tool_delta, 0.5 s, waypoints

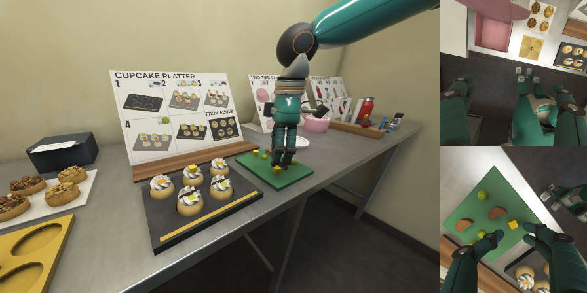R 145 175 330, 0 100 0, -15 0 -99, 31, tips 0 -25 146, 12 24 146, -12 24 147. L -341 -177 -17, 1 100 0, 77 -1 63, 126, tips 0 75 145, 12 -74 147, -12 -74 147. Base. Head -39 24. Camera 235, 0 41 91, 100 0 0

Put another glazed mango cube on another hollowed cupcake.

R500498528500499500501t500501499i500500500m500500500 L500500500 B500500500
